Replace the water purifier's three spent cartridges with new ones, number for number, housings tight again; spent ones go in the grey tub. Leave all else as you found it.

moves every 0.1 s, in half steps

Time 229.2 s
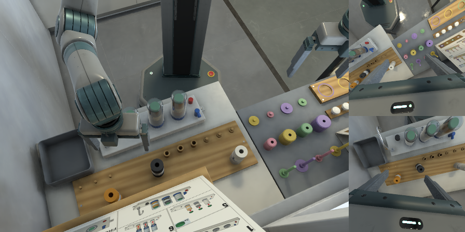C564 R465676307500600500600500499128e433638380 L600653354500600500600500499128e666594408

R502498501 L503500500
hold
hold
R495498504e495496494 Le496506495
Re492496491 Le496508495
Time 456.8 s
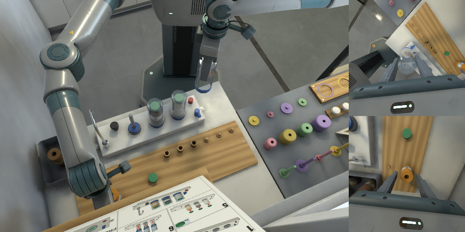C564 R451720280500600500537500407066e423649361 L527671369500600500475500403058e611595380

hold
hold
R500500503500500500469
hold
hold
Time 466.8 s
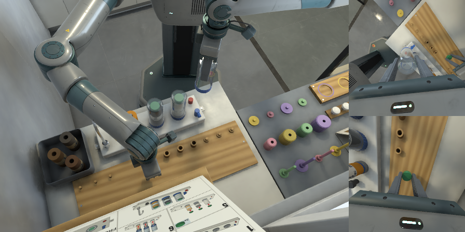C564 R480722305500600499537499407033e418647363 L527671369500600500475500403058e611595380

R463390595
R463392598
R461394601e428442548
R460400605e432446549
R455424614e429456554
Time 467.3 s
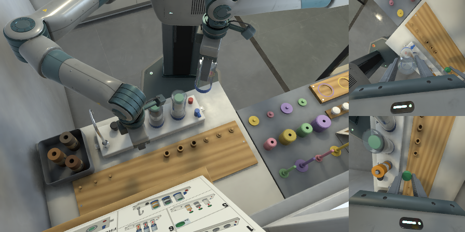C564 R473702323500600499537499407033e402635372 L527671369500600500475500403058e611595380

R455452622
R457476616
R463490598
R476496565
R488498536
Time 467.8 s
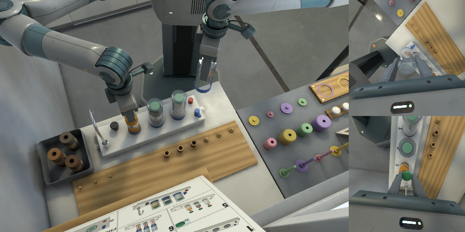C564 R464696343500600499537499407033e389632382 L527671369500600500475500403058e611595380

hold
hold
hold
hold
R500510503
R500522500
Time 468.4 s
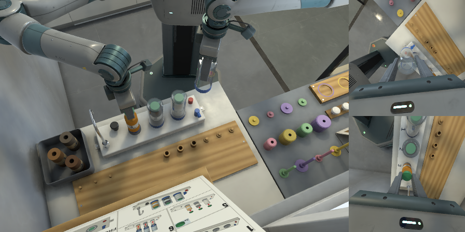C564 R464696344500600500537500407033e388632383 L527671369500600500475500403058e610595380

R500530500
R500530500
R500528503
R500524503
R502516504498500499500
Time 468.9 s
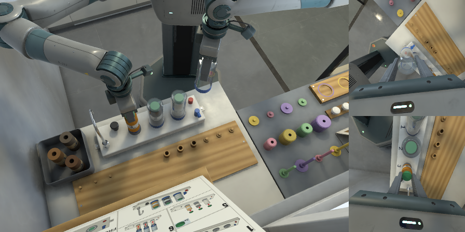C564 R464702344500600500537500407033e388635382 L527671369500600500475500403058e610595380

hold
hold
R502502501
hold
hold
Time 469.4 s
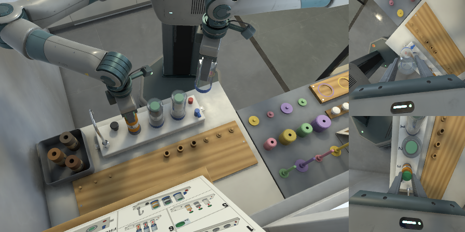C564 R464703344500600500537500407033e387636383 L527671369500600499475500403058e610595380

R502502501500500500519
hold
hold
hold
R499480502
R494452498
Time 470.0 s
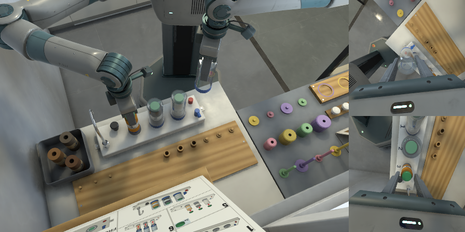C564 R464703344500600500537500407052e388636383 L527671369500600500475500403058e610595380

R478426483e500464510 L487496497
R452412463500500500503 L464492488502496501500
R424414444499500502504 L433492476502494501500
R402426430 L401492465502492501500
R390444420 L382496457500492500500
